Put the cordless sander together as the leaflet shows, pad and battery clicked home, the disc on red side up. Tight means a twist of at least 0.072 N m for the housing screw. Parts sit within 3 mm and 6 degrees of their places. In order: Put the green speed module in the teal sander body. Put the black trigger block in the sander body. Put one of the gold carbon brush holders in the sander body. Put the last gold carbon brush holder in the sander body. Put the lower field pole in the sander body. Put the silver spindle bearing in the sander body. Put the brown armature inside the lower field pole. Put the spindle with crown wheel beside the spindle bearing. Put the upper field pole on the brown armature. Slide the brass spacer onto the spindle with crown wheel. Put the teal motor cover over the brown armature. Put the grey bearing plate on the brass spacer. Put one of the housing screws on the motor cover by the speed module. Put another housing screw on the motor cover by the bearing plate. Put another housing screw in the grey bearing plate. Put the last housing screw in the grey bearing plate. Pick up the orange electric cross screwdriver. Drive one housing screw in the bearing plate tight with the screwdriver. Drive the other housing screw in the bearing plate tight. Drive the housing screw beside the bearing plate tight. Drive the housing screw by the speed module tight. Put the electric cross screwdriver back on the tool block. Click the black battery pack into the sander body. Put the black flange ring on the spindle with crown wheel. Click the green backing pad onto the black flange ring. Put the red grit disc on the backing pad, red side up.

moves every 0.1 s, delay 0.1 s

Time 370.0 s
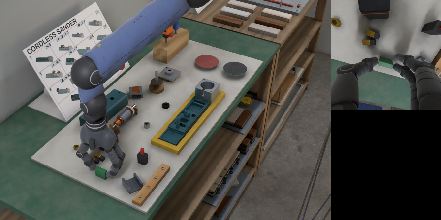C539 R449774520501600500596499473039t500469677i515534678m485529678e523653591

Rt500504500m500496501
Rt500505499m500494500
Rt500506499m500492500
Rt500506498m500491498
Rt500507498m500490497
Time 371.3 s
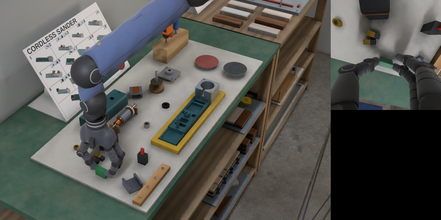C539 R449772520501600500596499473036t500472676i515534678m485527678e523652592

hold
R502498499
hold
R501496499
R501485499
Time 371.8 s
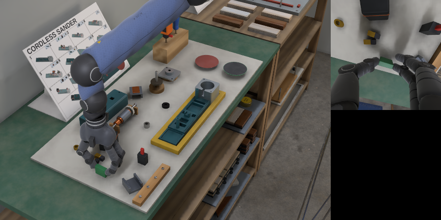C539 R449771520501600500596499473036t500472676i515534678m485527678e523652592

R501471499e495476503
R503455501e491451508
R506443502e491437511
R510439507e495441517
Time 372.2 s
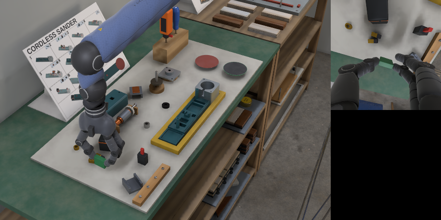C539 R450758520500600500596500472036t500472676i515534678m485527678e521642595

R515441511499500499500e500453526
R524450520498500499500e503453536
R532460527497500499500
R541476535497500499500e514461552
